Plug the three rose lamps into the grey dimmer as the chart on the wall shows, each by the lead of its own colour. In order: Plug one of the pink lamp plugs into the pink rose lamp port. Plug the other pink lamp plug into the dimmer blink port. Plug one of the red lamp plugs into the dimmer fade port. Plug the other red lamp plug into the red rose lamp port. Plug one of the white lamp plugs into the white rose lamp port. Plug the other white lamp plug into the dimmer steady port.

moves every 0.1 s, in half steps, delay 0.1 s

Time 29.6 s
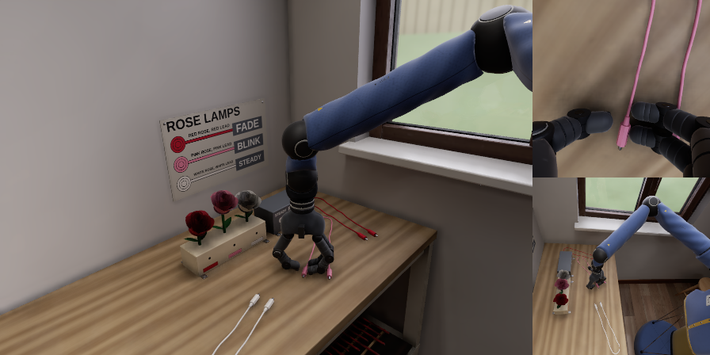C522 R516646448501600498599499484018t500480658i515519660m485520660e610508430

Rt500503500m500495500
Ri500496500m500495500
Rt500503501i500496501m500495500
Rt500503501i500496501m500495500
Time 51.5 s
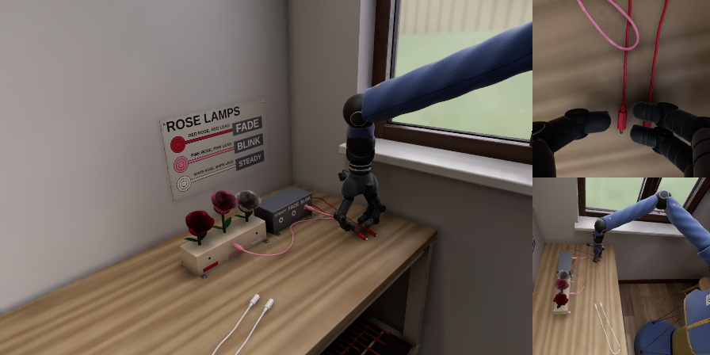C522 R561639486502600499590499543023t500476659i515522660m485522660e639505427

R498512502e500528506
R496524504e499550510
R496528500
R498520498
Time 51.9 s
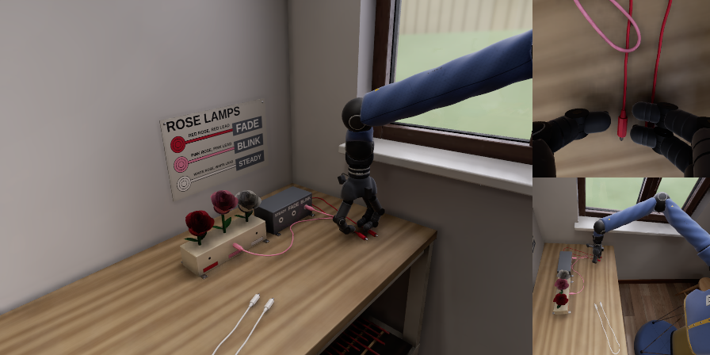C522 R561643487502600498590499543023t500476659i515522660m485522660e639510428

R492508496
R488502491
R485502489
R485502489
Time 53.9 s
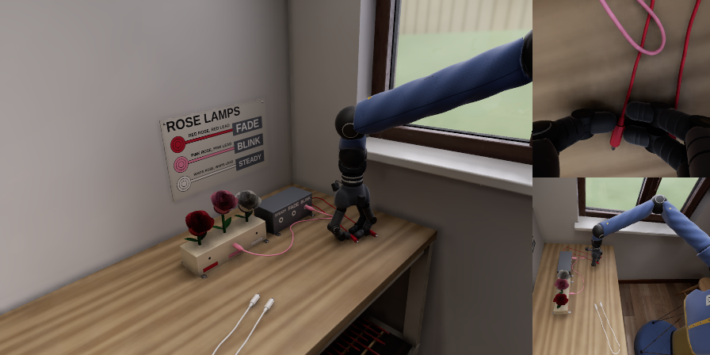C522 R556646485502600499590499543008t500483658i515514659m485513660e636513429

Rt500498500i500496500m500501500
Ri500495500
Ri500495500
hold
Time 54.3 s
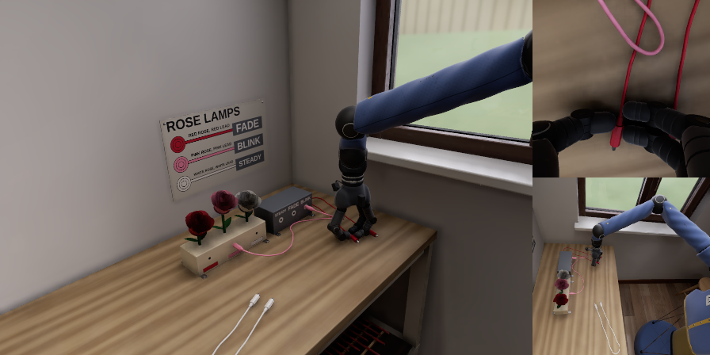C522 R556646485502600499590499543006t500482658i515510659m485512660e636513429

Ri500496501
Ri500496501
Ri500496501
Rt500502500i500501500m500499500
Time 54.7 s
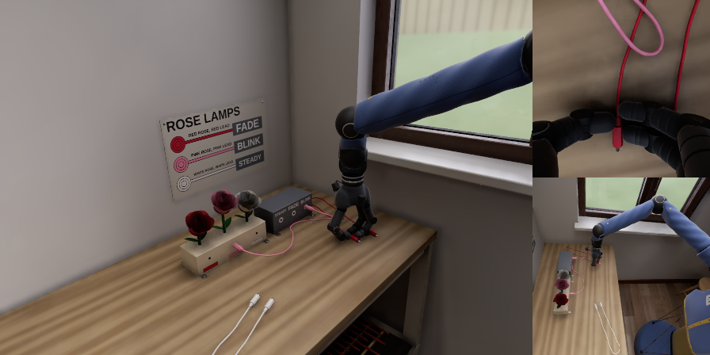C522 R556647485502600499590499543005t500482658i515505659m485513659e636513429

Rt500504499i500500499m500497499
Rt500506498i500498498m500496498
R500500496500502500500t500506498m500495498
R498484498500504500500i500497499
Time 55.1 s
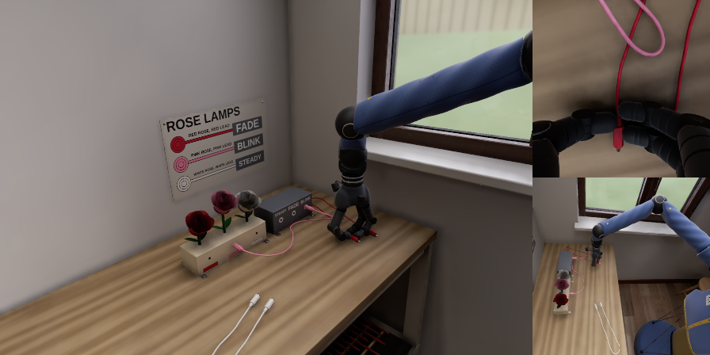C522 R556647485502600499590499543002t500484657i515505658m485512659e636514429

R496464498500510500500
R492448498506534502500t500504499m500496499
R488446497512558507500t500502500i500499500m500497499
R484452497513574511500
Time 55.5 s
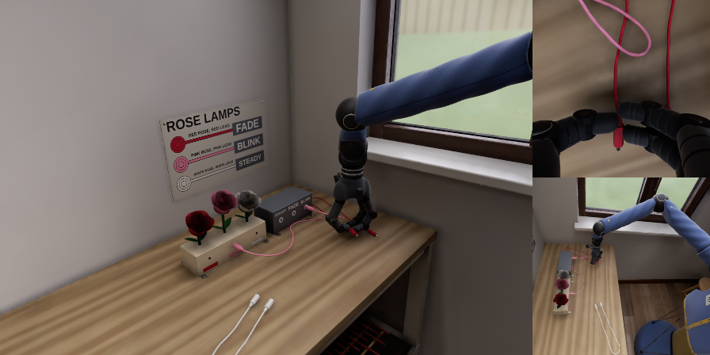C522 R555639485500600501597499525001t500485657i515505659m485513660e638511429

R482458499515582515500t500503499i500498499m500496498e536508494
R478466501513586517500i500497499m500495498e534512494
R476470501509586521500t500504498e530520496
R474478503505586522500t500505498i500496498m500494498e520526499
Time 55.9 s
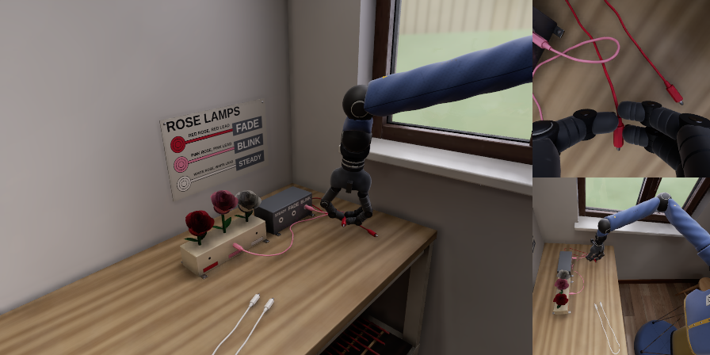C522 R551632486495599512596509472001t500485658i515505659m485512660e647512427

R474484503499586522500i500496498e512524501
R472488502495588524500t500506497m500494497
R472492504495588524500i500496498
R472498504491586522500
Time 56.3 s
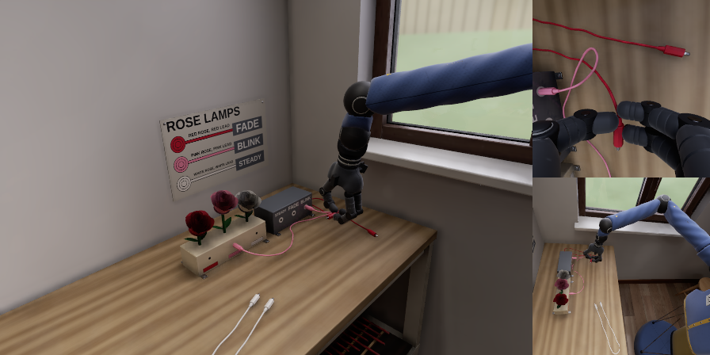C522 R544628487488597519548522415000t500485658i515504659m485512661e650517427

R470502506489586519500i500496498e479530509
R467506508487586517500e463526512
R465508508483584513500m500493497e453528513
R465514512479584509500e433528516
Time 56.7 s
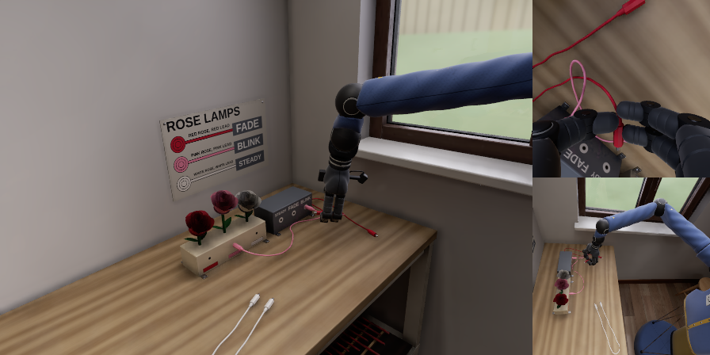C522 R538630489487597518483516403000t500486658i515504659m485512660e646522428

R461520516476582503500e407506517
R459524520478566497500e389482514
R456520526484546495500e391488510
R465516524492522498500e422504506
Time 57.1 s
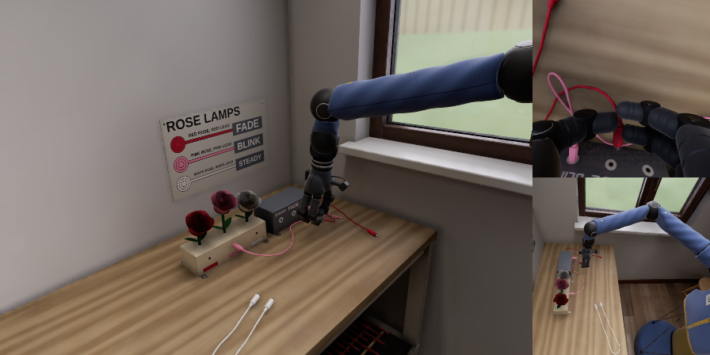C522 R529635494493600507434501425000t500485658i515504659m485512661e628523432

R477512519
R489504511502500500500
Rt500504498i500497499m500495498
Rt500503499i500499499m500496498
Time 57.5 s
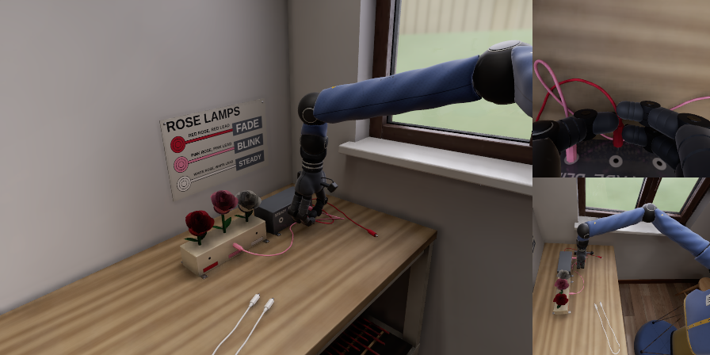C522 R525638498494600505429500429000t500485658i515504659m485512661e617523433

hold
R498496498500502500500
R494498504496504496500i500498499
R488498507494506494500e442494499
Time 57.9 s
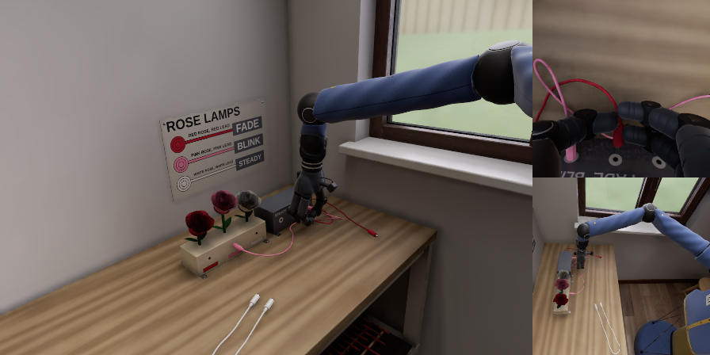C522 R525638498495600505429500430000t500485659i515504660m485512661e616523433

R483496509496506496500e442492499
R485494509e460492498
R492496508
R494496506
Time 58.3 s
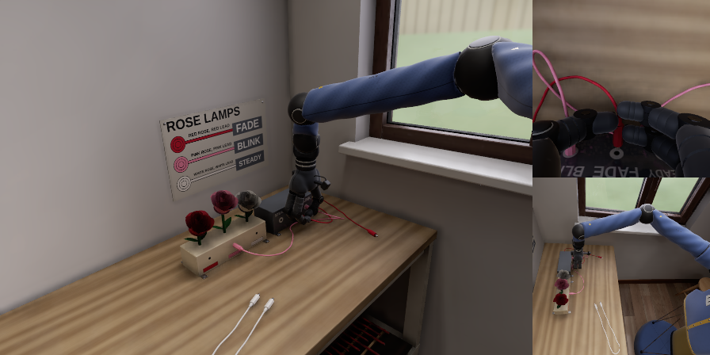C522 R522638500497600503427500432000t500485659i515504660m485512661e607521432

R494494506
R492496504
R492494504
R492494506t500504498
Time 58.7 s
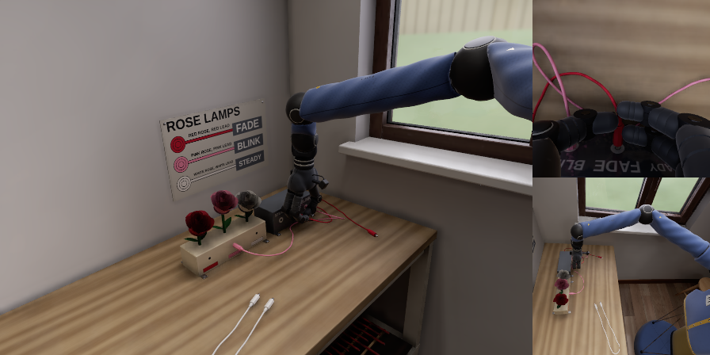C522 R521638502497600503427500432000t500485659i515504660m485512661e605521432

R490494505i500497499m500495498
R488494507t500505497i500497498m500494497
R487496509t500506497i500496498
R487498509
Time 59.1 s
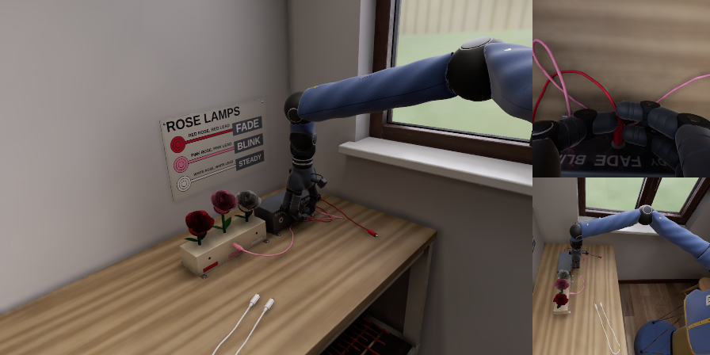C522 R520637503497600503426500432000t500485659i515503659m485512661e603521432

R490498505t500507497m500493497
R490498503
R496498498i500496498
R500496492
